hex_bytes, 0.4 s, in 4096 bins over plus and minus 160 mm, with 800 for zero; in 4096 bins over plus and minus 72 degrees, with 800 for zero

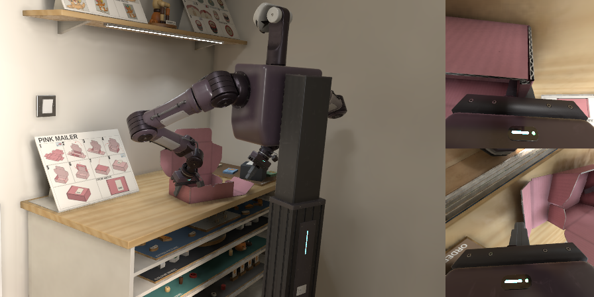R 159 510 2104, -52 84 -17, -68 -53 -51, 0. L -158 544 1873, -34 84 42, -78 0 -63, 9. Base. Camera 569, 1 18 98, 100 -7 0

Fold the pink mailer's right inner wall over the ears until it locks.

77F7DC8E08088187CAFFF800800800800800800FEE800800800
